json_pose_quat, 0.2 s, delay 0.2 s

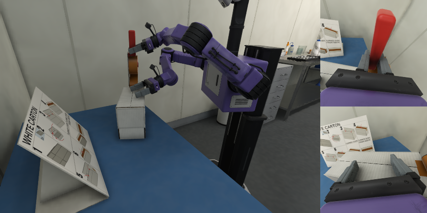R 547 24 185, 91 30 -27, 31 -95 0, 94. L 566 -115 374, 94 -3 -34, 1 -99 10, 26. Base. Camera 491 838 473, -9 -90 -42, -100 9 1
{"right": {"position": [0.547, 0.024, 0.185], "rotation": [0.097, -0.786, -0.126, -0.598], "gripper": 0.094}, "left": {"position": [0.566, -0.115, 0.374], "rotation": [0.040, 0.818, 0.033, 0.573], "gripper": 0.026}, "base": [0.000, 0.000, 0.000]}

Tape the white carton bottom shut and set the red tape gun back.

{"right": {"position": [0.549, 0.024, 0.175], "rotation": [0.095, -0.795, -0.128, -0.586]}, "left": {"position": [0.568, -0.084, 0.374], "rotation": [0.051, 0.819, 0.041, 0.571], "gripper": 0.000}, "base": [0.000, 0.000, -0.001]}
